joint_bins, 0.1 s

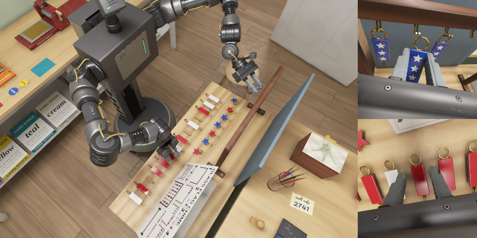R joints 101 31 -119 112 -63 -13 -11, 528 -228 54, 25 0 -97, -1 -100 0, 42. L joints 116 39 -117 108 -30 -37 -47, 712 201 320, 90 -22 -38, -24 -97 0, 27. Torso joints 673. Base. Camera 767 -461 1143, -28 35 -90, 80 59 -2

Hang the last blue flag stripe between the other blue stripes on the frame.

128 128 128 128 128 128 128 98 128 128 128 128 128 128 128 48 128 128 128 128
